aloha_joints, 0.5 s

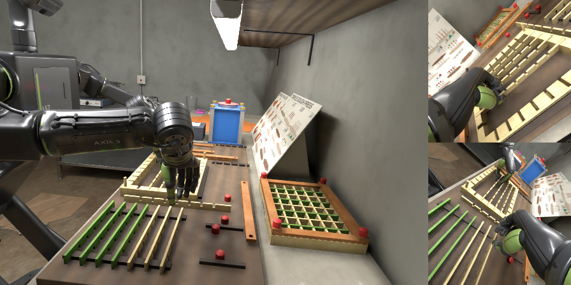R joints 78 45 -73 66 114 -83 -74, 541 -249 931, 0 1 -100, -3 100 1, 18, tips 15 30 124, 21 63 125, 4 63 125, -13 63 122, -28 65 109. L joints 60 31 -73 122 31 -91 70, 444 48 888, 3 -1 -100, -99 17 -4, 2, tips 15 -38 124, 21 -56 126, 5 -53 125, -13 -50 122, -27 -50 109. Torso joints 393. Base. Camera 658 -793 1232, -6 96 -28, 99 8 7
[1.056, 0.545, -1.269, 2.127, 0.548, -1.585, 1.218, 0.02, 0.015, -0.038, 0.124, 0.021, -0.056, 0.126, 0.005, -0.053, 0.125, -0.013, -0.050, 0.122, -0.027, -0.050, 0.109, 1.364, 0.784, -1.268, 1.148, 1.994, -1.455, -1.283, 0.18, 0.015, 0.030, 0.124, 0.021, 0.063, 0.125, 0.004, 0.063, 0.125, -0.013, 0.063, 0.122, -0.028, 0.065, 0.109, 0.393, 0.000, 0.000, 0.000]

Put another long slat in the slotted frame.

[1.114, 0.605, -1.237, 2.155, 0.657, -1.549, 1.139, 0.19, 0.015, -0.031, 0.124, 0.021, -0.063, 0.126, 0.005, -0.063, 0.125, -0.013, -0.063, 0.121, -0.027, -0.062, 0.109, 1.400, 0.447, -1.313, 0.729, 1.973, -1.493, -1.462, 0.19, 0.015, 0.031, 0.124, 0.021, 0.063, 0.126, 0.004, 0.064, 0.125, -0.013, 0.064, 0.122, -0.028, 0.065, 0.109, 0.393, 0.000, 0.000, 0.000]
